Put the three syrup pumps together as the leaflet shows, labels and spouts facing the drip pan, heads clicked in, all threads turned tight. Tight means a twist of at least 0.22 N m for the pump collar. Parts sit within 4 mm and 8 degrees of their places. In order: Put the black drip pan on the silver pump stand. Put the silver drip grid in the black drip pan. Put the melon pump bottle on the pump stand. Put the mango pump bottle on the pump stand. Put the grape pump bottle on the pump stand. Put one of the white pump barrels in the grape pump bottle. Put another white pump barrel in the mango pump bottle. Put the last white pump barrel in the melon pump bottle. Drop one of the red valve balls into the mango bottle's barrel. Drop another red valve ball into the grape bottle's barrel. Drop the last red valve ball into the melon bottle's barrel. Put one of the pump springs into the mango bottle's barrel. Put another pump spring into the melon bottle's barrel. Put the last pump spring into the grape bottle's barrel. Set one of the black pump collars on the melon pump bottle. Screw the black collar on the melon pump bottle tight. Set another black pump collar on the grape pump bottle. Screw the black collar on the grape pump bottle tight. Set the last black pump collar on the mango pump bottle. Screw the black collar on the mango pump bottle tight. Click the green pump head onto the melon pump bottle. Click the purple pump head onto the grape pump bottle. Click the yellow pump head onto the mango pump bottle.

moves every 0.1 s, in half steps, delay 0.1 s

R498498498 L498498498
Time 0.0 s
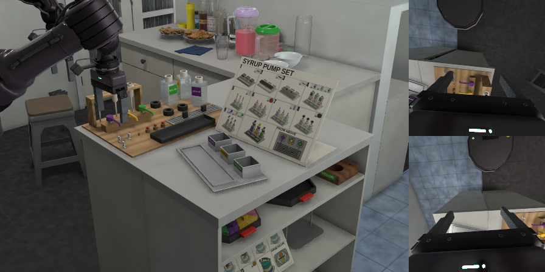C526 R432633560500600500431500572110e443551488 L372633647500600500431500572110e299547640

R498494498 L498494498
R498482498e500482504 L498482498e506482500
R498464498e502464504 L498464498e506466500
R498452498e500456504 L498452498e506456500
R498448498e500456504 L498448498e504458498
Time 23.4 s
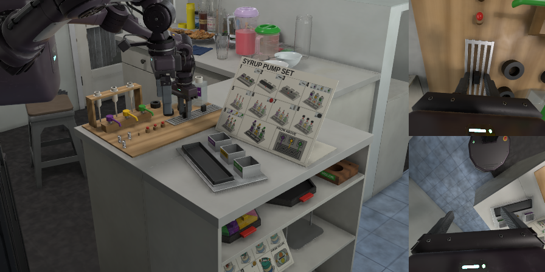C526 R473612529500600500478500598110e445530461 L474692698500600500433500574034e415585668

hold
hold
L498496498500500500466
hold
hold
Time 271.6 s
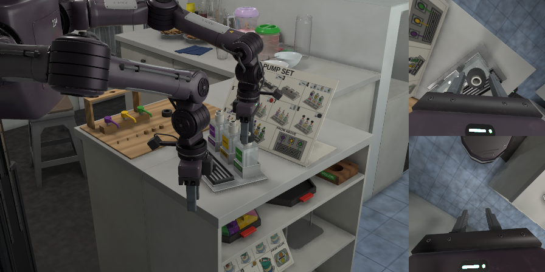C526 R491659489500600500510500599040e448558437 L529665587499600500491500400056e463571613

L496498500500382500500e500504490
L496498498500382498500e506504492
L496500500502384500500e502502486
L496498500500384500500e506502488
L496496498500384500500e502504488
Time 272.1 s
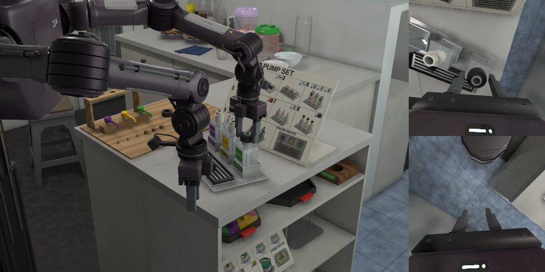C526 R491660489500600500510500599040e447559437 L529665587500600500585500448056e463571614

L496498500500384500500e506502486
L494500500500384500500e506502488
L496498500500382500500
L496498500500382500500e504506488
L496500502500384500500e502498488
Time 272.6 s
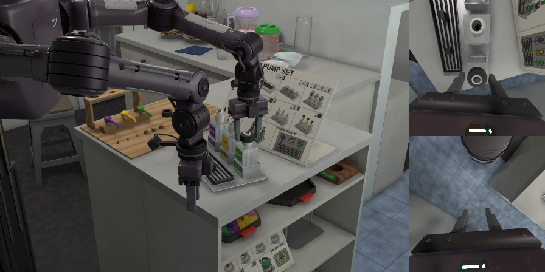C526 R491660489500600500510500599040e448558437 L529665587500600500585500553056e463572614

L498496500500384498500e506500490
L496498500500384500500e506504486
L494498500500410500500
L496498500500456500500
hold
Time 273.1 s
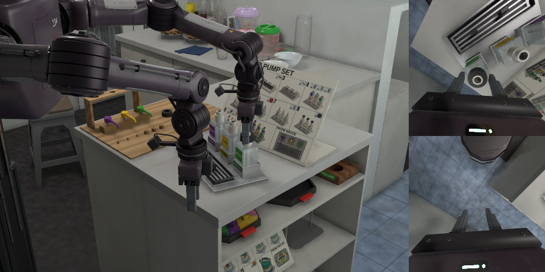C526 R491660489500600500510500599040e448558437 L529665587500600500516500599056e463572614

hold
hold
L496496500500500500460
L496496500500500500460
L496498500500500500460
hold
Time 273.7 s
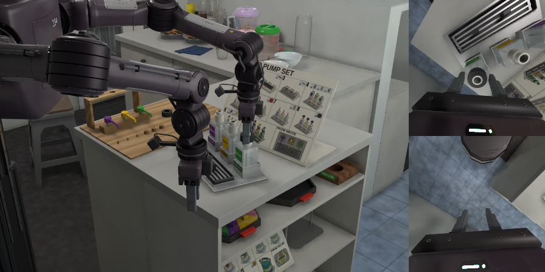C526 R491660489500600500510500599040e448558437 L529665587500600500516500599051e463572614

L496498500500500500460
L496498498500500500490
L496498500500526500490
L496498500500574500490
L496498500500606500500
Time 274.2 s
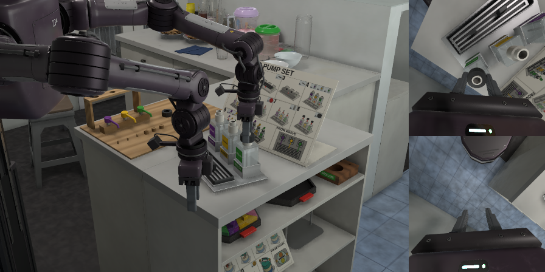C526 R491660489500600500510500599040e448558437 L529665587500600500540500591042e463571613

L496500500500614500500e506480482
L496498500500616500500
L494498500500616500500
L494498498500618500500
L496498498500618500500
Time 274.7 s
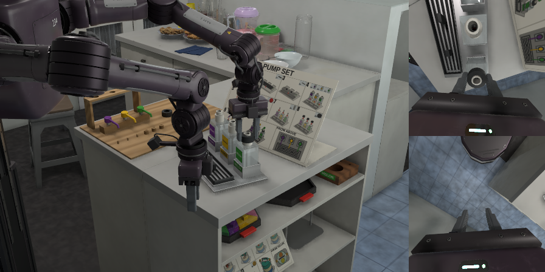C526 R491660489500600500510500599040e448558437 L529665587500600500600500506042e464565612

L496498498500616500500e504500488
L494500500500616502500e504512488
L496500502500616502500e506512490
L496500500500616500500
L496500500500616500500e504502490
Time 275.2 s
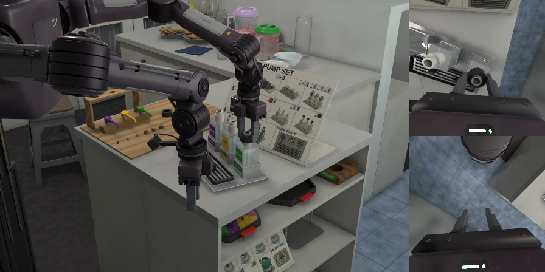C526 R491660489500600500510500599040e448558437 L529665587500600500550500413042e464563611

L496500500500618500500e504508492
L496500500500618502500e506510488
L496500500500618502500e506510488
L494498500500616500500e500512492
L494498500498616500500
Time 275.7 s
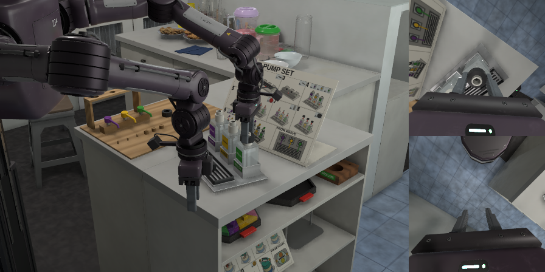C526 R491660488500600500510500599040e448558437 L529665587500600501445501417042e464564611

L496500500498618502500e504504486
L496500498500618502500e506514488
L494498498500616502500
L494498500500616502500e504496484
L496498500500590500500
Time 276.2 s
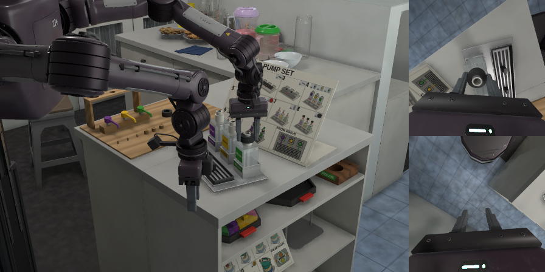C526 R491659489500600500510500599040e448558437 L529665587500600501401500512042e464563611

L496498500500544500500
hold
hold
L496498500500500502514
hold
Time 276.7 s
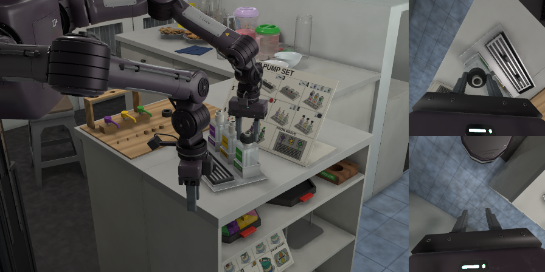C526 R491660489500600500510500599040e448558437 L529665587500600500405500531042e464562610

hold
hold
hold
hold
L496498500500492500500
L496498500500452498500
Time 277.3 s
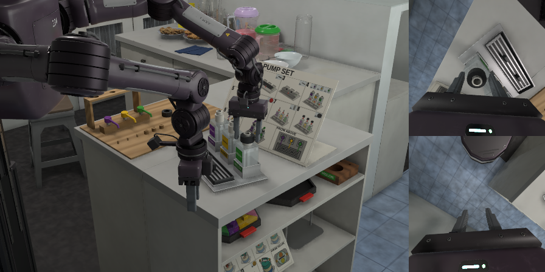C526 R491660489500600500510500599040e448558437 L529665587499600501405499531056e464562610

L496498500500410498500
L496498502500392500500
L496500502500388500500
L496500500500388500500
L496498500500388500500
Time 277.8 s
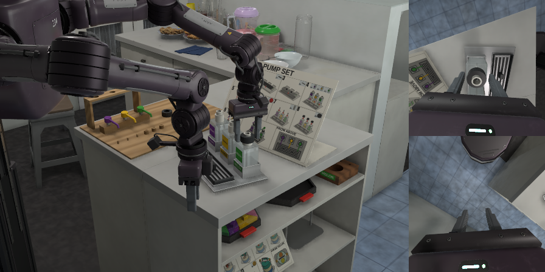C526 R491660489500600500510500599040e448558437 L529665587500600500416500446056e464568612

L496498500500388498500
L496498500500388498500
L496498500500388500500e502510488
L496498500500388500500e504500486
L498498498500388500500
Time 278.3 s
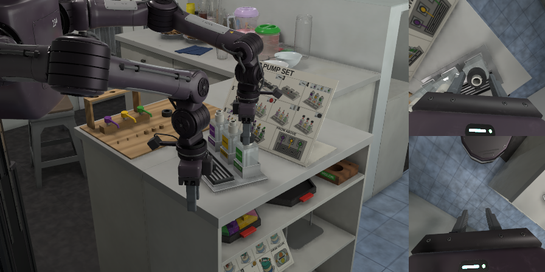C526 R491659489500600500510500599040e448558437 L529665587500600500506500400056e463572613

L496498500500388500500e504504488
L494500500500388500500e502494490
L496496500500388498500
L496498500500388500500e504506488
L496500500500388500500e504500486
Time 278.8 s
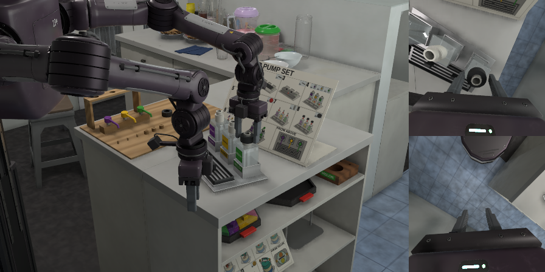C526 R491659489500600500510500599040e448558437 L529665587500600500590500457056e463572614

L498496500500388500500
L496498500500388500500e504506488
L494500500500388500500e506498488
L496496498500388500500e504500486
L496498500500388500500e506506486
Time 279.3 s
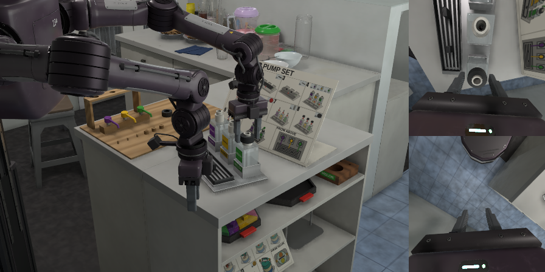C526 R491660489500600500510500599040e448558437 L529665587500600500582500558056e463572614

L496500500500388500500e504500486
L496498502500388500500
L496496500500388500500e504508488
L494500502500388500500
L496498498500396500500
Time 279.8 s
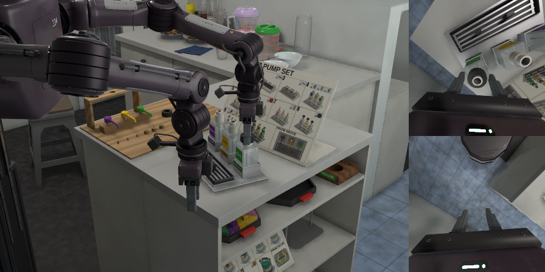C526 R491660489500600500510500599040e448558437 L529665587500600500489500599056e463573614

L496498500500434500500
L496498500
hold
L496498500500500500500
hold
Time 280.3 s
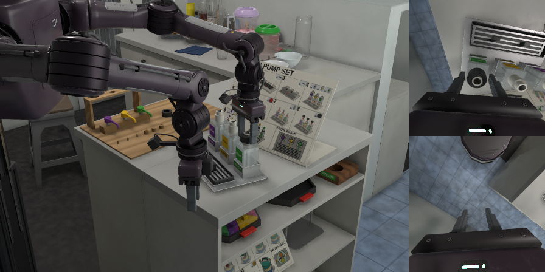C526 R491660489500600500510500599040e448558437 L529665587500600500451500587056e463575614

hold
L496498500500500500460
L496498500500500500460
L494498500500500500460
hold
L496498500500500500460
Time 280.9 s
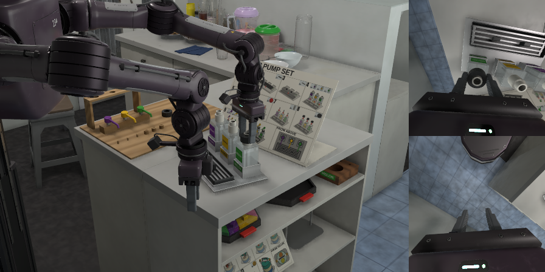C526 R491660489500600500510500599040e448558437 L529665587500600500451500587043e463575614

L496498500500500500490
L496498500500508500490
L496498500500548500490e504486486
L496500500500590500500
L496500500500608500500
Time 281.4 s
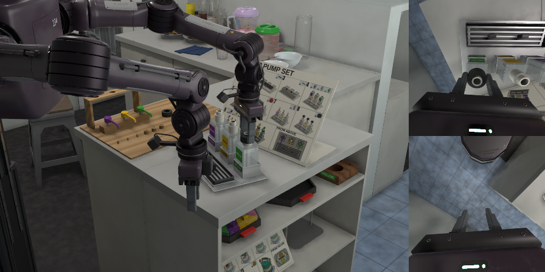C526 R491659489500600500510500599040e448558437 L529665587500600500484500599042e463572613

L496500498500612500500
L496500498500612500500
L496500498500612500500e508482484
L496500498500612500500
L494500498500612500500
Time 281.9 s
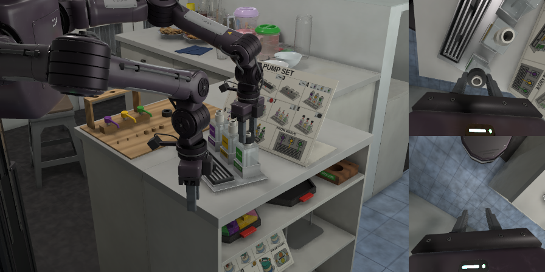C526 R491660489500600500510500599040e448558437 L529665587500600500578500562042e464566612

L494500498500612500500
L494500498500612502500e506502486
L494500498500612502500
L494500498500612502500e506506488
L494500498500612500500e502510492
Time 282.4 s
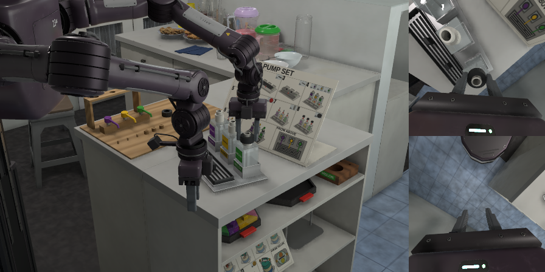C526 R491659489500600500510500599040e448558437 L529665587500600500592500461042e464564611

L494500498498610502500e504512490
L494500498500612502500e506506488
L494500498500612500500e502508490
L494500498500612502500
L494500500500612502500e504504486
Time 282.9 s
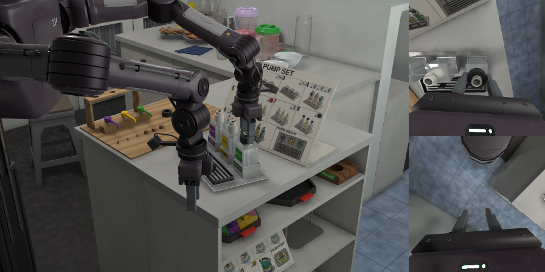C526 R491659489500600500510500599040e448558437 L529665587500600500512500401042e464564611

L496500500500612500500e502510492
L496500500498612502500e504514490
L496500500498612502500e504508488
L494500498498612500500e502506494
L492500498500612500500e502508494
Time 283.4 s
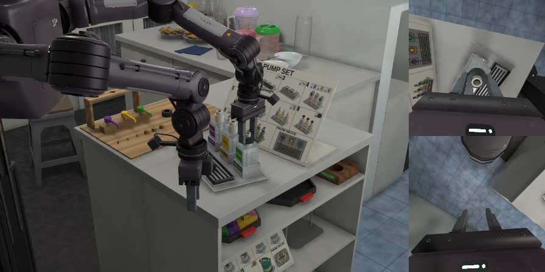C526 R491660489500600500510500599040e448558437 L529666587500600500420500441042e464564611

L492500498500606502500e506508490
L494500496498570502500e504510488
L494498496500528500490
L492498498500508500490
L494498498500504502490
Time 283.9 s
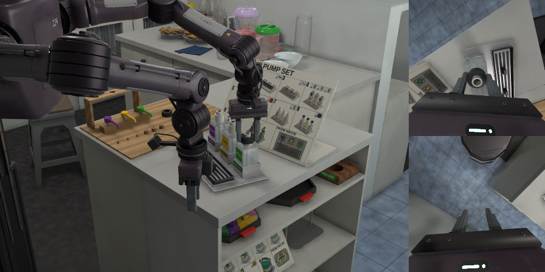C526 R491660489500600500510500599040e448558437 L529666587501600500401501487042e464565612

hold
hold
hold
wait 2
L492498498500500500516
hold
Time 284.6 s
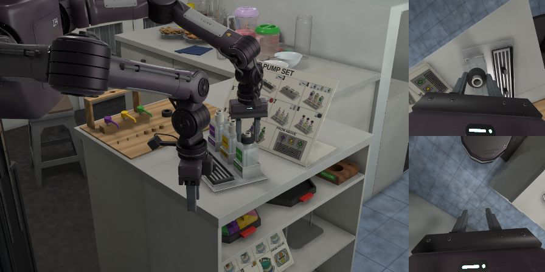C526 R491660489500600500510500599040e448558437 L529666587500600501401500487042e464565611

hold
hold
L496498500
hold
L498494502
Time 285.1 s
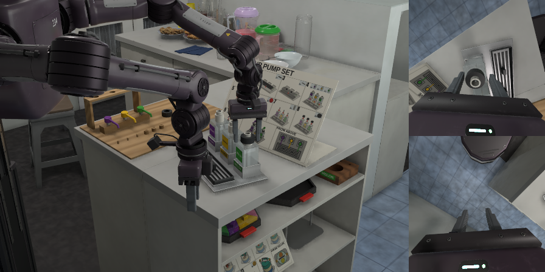C526 R491659488500600500510500599040e448558437 L529666587500600500401500488058e464565611

L496486502
L496472500
L496456500
L490446504
L480446512500502500500
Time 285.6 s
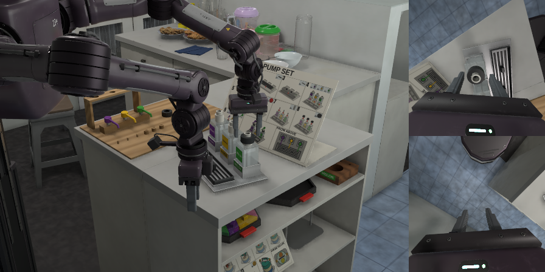C526 R491660489500600500510500599040e448558437 L529659587500600500401500487058e463560614

L462460523
L441480537
L423496550498502500500
L411508558498504502500
L411512556500504502500
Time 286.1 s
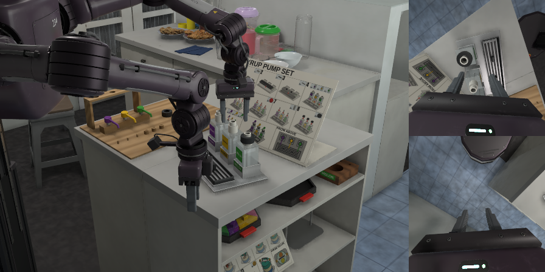C526 R491660489500600500510500599040e448558437 L514652596500600500401500489058e452555634

L421512550
L439510539500502500500
L457506525
L476502512
L490500504
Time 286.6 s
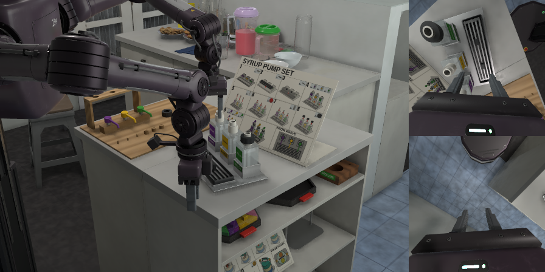C526 R491659489500600500510500599040e448558437 L498655608500600500400500491058e441556646

hold
hold
hold
B498503500
B493512500
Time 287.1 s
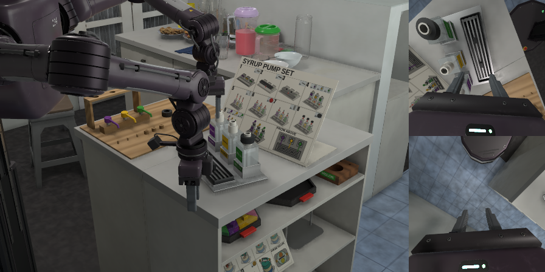C526 R491660489500600500510500599040e447558438 L497655608500600500400500491058e441556646

B486525500
B480537501
B475545502
B472550502
B471551501
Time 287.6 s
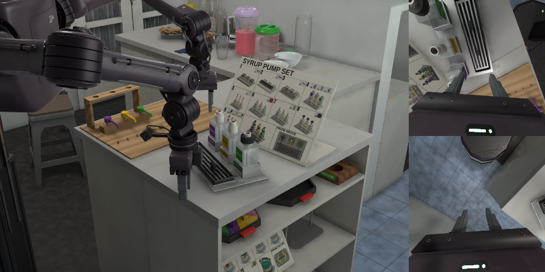C526 R482659507500600500510500600040e438558459 L488655627500600500400500491058e430556668

B474547501
B478540501
B483530501
B489519501
hold
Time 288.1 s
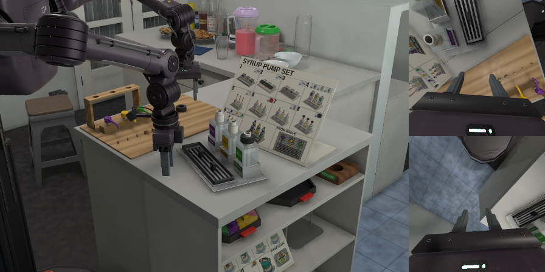C526 R471659531500600499509501600040e428558479 L477655650500600499400500491058e420556688

hold
hold
hold
hold
hold
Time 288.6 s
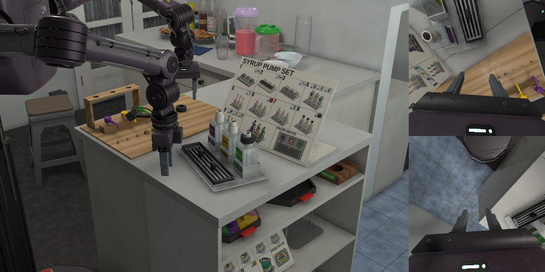C526 R472660530500600500509500600040e428558479 L477655650500600500400500491058e420556688

hold
hold
hold
hold
L496502510500494500508
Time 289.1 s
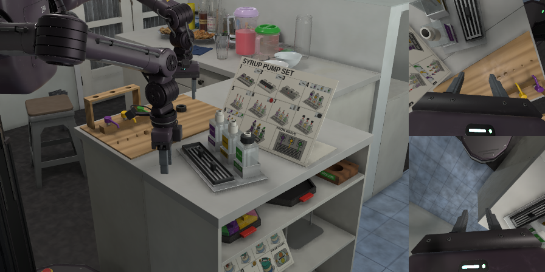C526 R471660531500600500509500600040e428558480 L477655651500600500400500491058e420556688

L493506526500486500500
L491514548500476500500
L489520568500466500500
L486528586500458500500
L484530596500452500500
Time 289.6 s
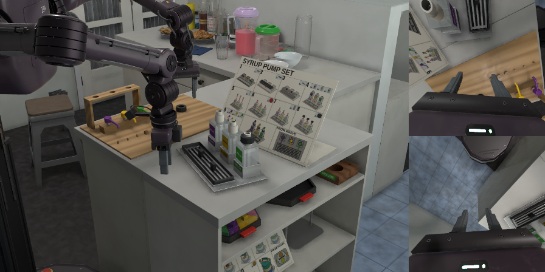C526 R471659531500600500509500600040e428558480 L475659663500600500405500469066e414560694

L484532602500448498500
L484532602502448498500
L484530602502450500500
L486530600500450500500
L486530598500448500500
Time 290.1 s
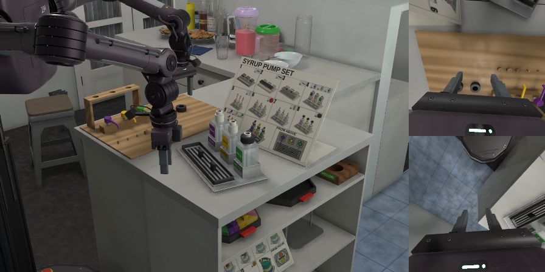C526 R471659531500600500509500600040e428558480 L472669691500600500430500429066e405565699

L486530598502450500500
L486526588502456500500
L488522574502462498500
L491514552502474498500
L493506530500484500500
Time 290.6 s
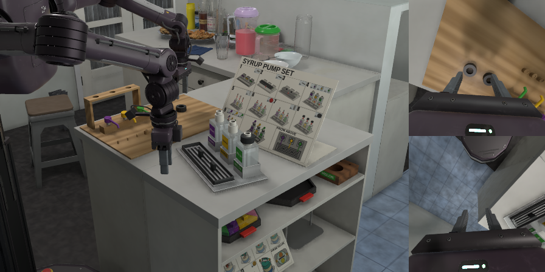C526 R471659531500600500509500600040e428558479 L469677715500600500465500406066e406570699

L496502512500492500500
hold
L498498498
hold
hold
L498508498
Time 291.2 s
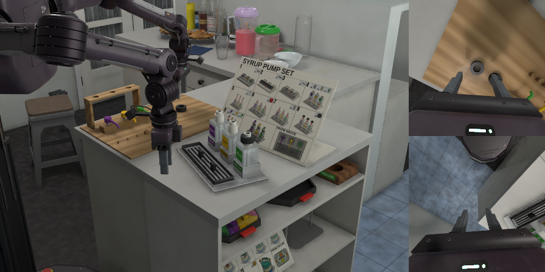C526 R471659531500600500509500600040e428558479 L469678718500600500470500405066e406570698

L498522496
L498540496
L498552496
L498554496
L498544498
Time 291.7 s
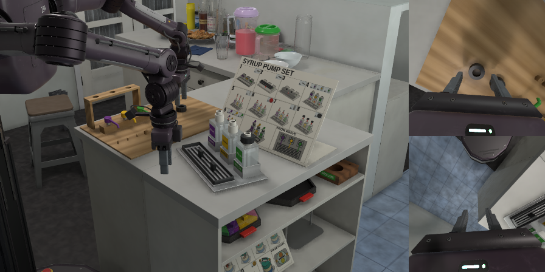C526 R471659531500600500509500600040e428558480 L469688718499600500470500405066e411576695

L498526498
L498510498
L498502498
hold
L498498498
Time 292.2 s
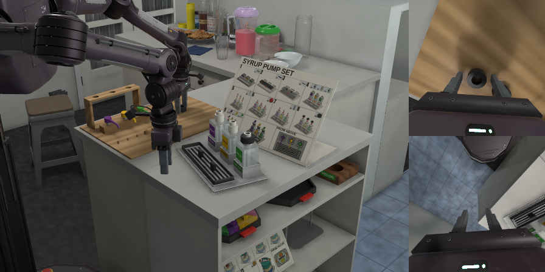C526 R471659531500600500509500600040e428558479 L469694718500600500470500405066e412578694

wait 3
L496498498500500500460
L496498498500498500460
L498496498500500500460
L498496498
hold
